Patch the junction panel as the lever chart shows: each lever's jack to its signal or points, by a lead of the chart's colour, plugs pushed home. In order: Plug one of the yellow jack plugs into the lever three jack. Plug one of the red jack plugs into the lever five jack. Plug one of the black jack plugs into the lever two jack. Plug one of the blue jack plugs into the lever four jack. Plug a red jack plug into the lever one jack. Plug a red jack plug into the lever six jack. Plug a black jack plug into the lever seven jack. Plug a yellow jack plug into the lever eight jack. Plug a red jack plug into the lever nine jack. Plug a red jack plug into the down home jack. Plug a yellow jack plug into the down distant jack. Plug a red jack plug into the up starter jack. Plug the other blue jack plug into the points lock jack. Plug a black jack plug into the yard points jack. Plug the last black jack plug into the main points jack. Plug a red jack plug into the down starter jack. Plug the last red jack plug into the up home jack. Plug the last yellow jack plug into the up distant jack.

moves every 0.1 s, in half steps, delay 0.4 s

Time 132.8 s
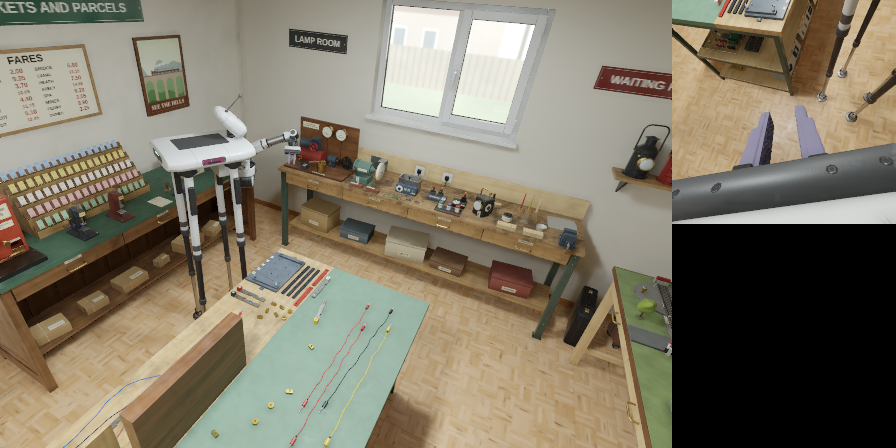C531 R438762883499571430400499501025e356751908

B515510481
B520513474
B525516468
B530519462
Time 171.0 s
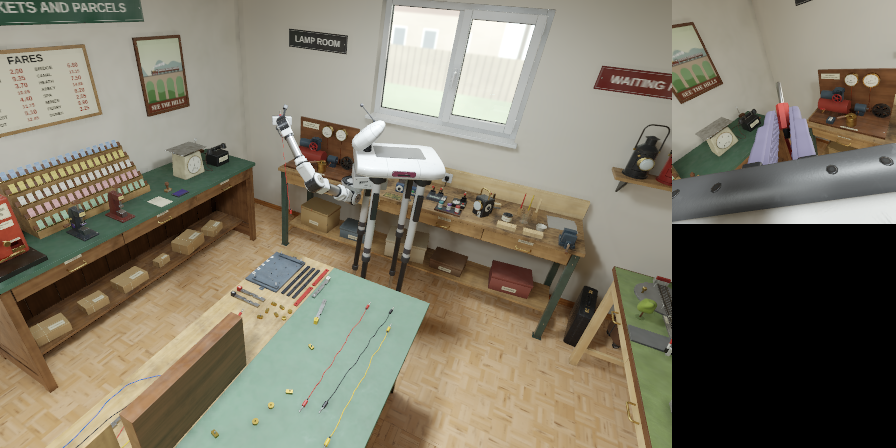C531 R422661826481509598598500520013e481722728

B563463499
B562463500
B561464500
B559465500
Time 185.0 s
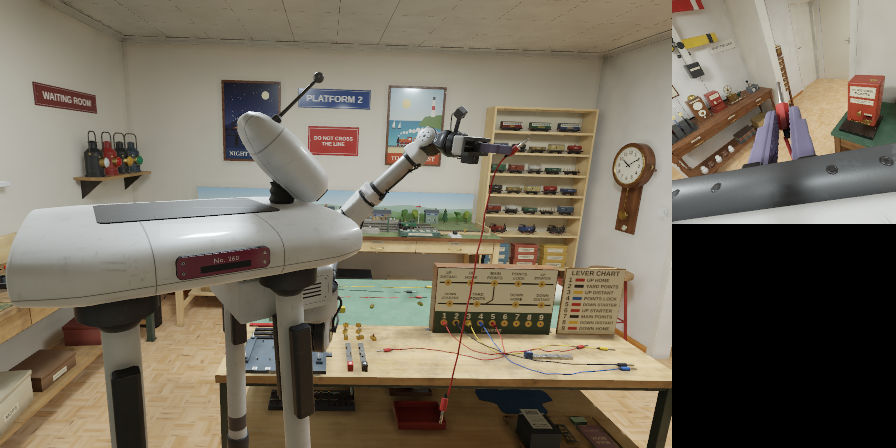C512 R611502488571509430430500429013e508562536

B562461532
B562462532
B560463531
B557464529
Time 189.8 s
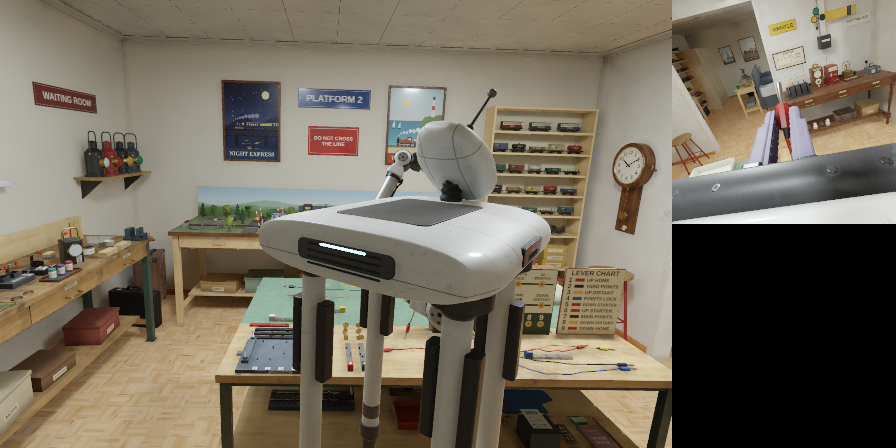C512 R616515593600501490490500400013e524588558

R572600493498480530500
R572602493498480530500
R572600493497480531500
R572598493495480530500
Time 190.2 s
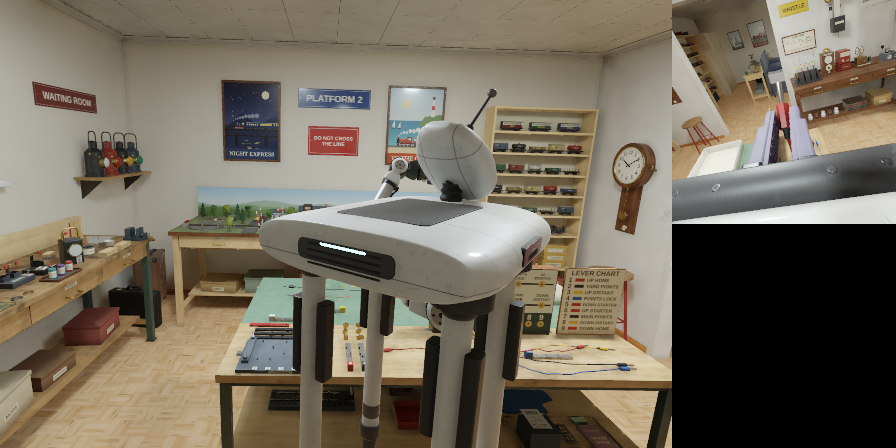C512 R617526595600510499499500400013e519590554

R572598493495480530500
R572600493494480529500
R570600492493478526500e534440500
R569598490493476523500e545472528
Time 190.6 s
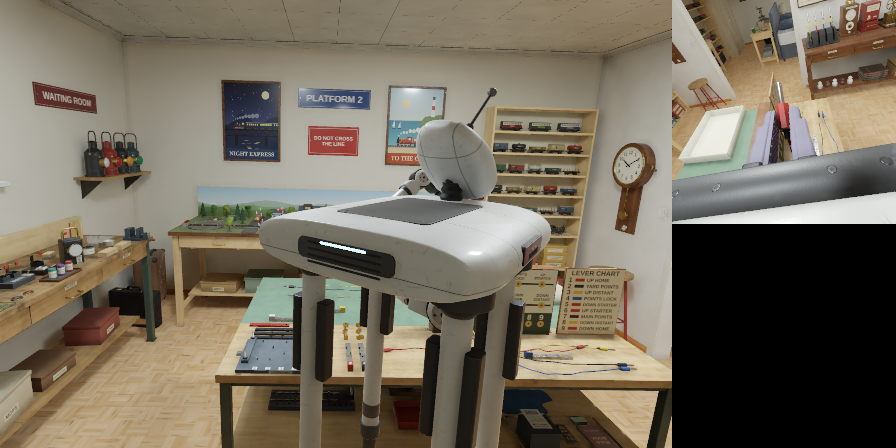C512 R633548594594531513513500401013e516584549

R569596490493476520500e555494550
R569596490492474519500e566506562
R567596489493472515500e575524569
R569596488494470513500e584530572
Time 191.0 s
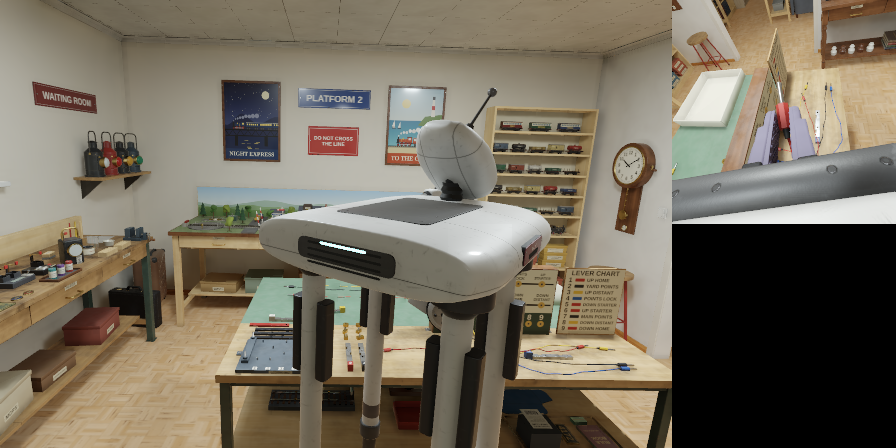C512 R647569592583551524528500404013e520570546

R567596486495468509500e592528565
R568596485495466506500e598516555
R567594484497464503500e608526553
R565594482499462502500e616526546
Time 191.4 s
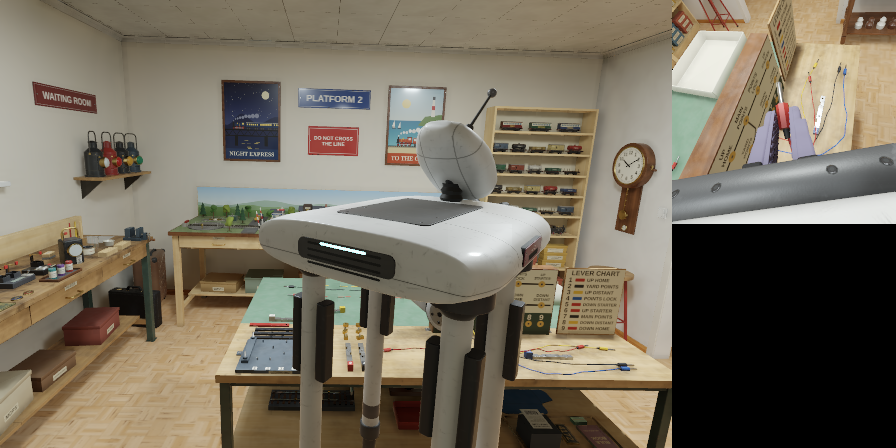C512 R662590590569563535545500411013e533572559

R564596481501462498500
R564594481503460497500
R564594481501460498500
R561596487501458498500
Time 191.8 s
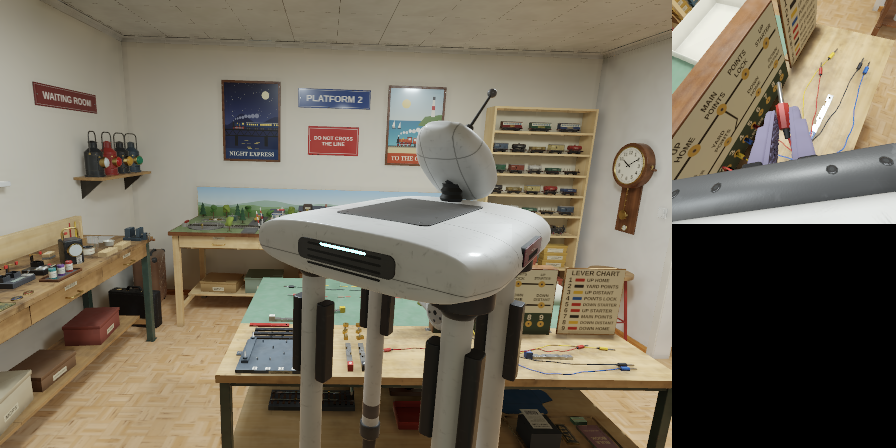C512 R674608588558567546563500422013e554577571

R552600500501456498500
R540598518500452500500e621538488
R514588549499450502500
R489576575499452502500
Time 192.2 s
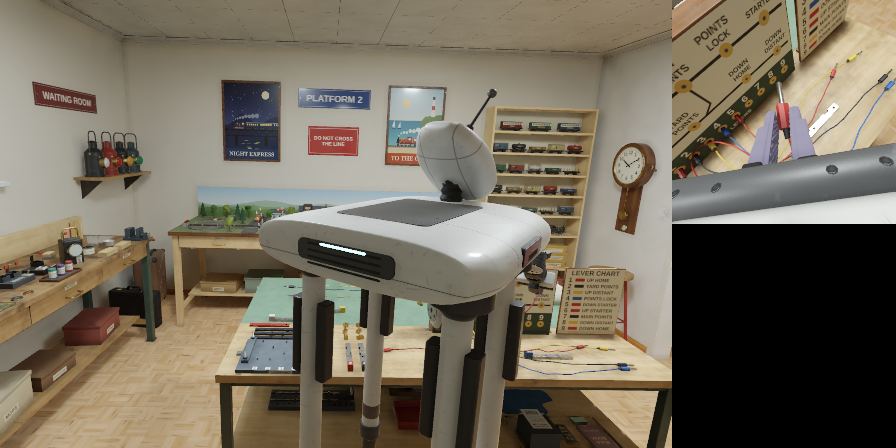C512 R688627584543566561582500443013e581582577

R470572587494460500500
R460574587493468499500
R450584571492478501500
R447590555492490501500
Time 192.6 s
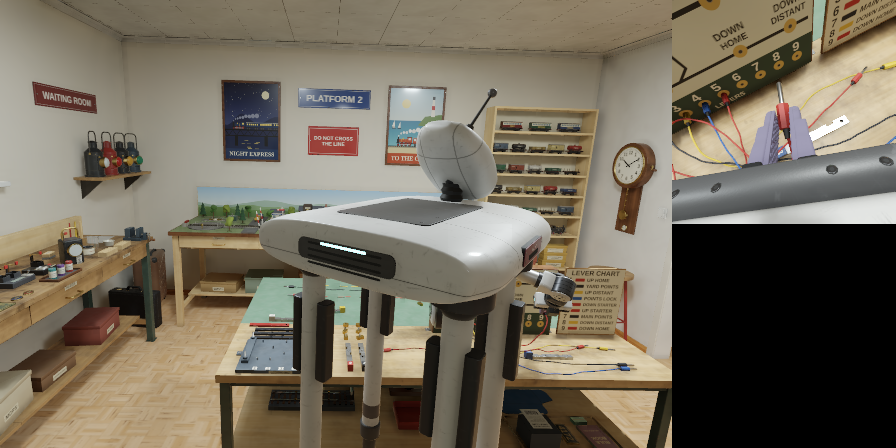C512 R698648586521565573596500472013e606590576

R456582549494498500500
R468566549496500499500
R485542539
R494524529
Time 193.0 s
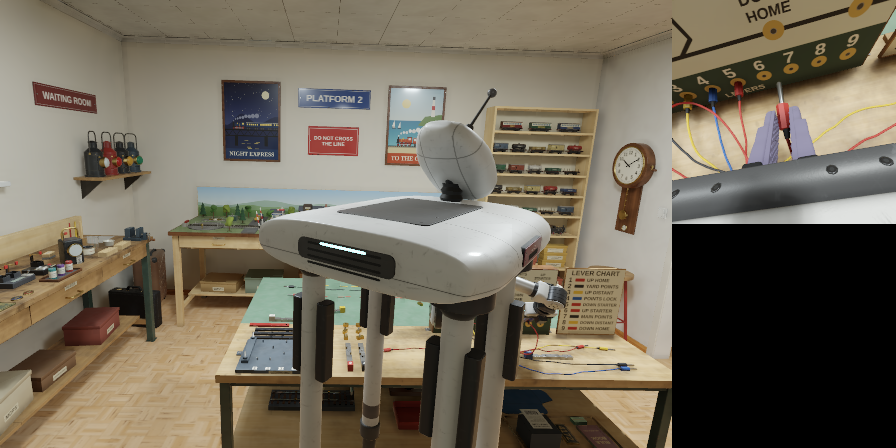C512 R690666605499568573600500501013e605601577

R500508516500500500500
hold
hold
hold
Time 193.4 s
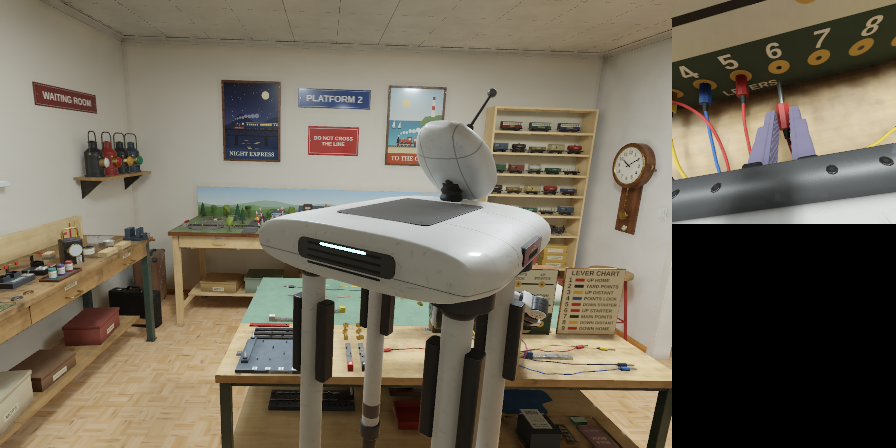C512 R682680615498571570600500503013e599608579

hold
hold
R500498500
R502498501
